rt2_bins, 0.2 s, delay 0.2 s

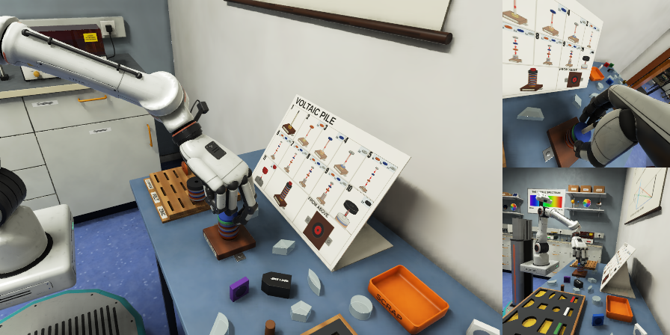R 552 -251 95, 0 -1 -100, 59 -81 1, 40, tips 21 36 176, 34 97 178, 9 98 178, -14 57 93, -30 55 84. Camera 326 -806 576, 39 76 -52, 90 -45 2

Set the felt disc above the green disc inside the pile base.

0 128 128 136 128 128 128 211 128 130 127 128 126 128 127 127 127 128 128 125 128 129 126
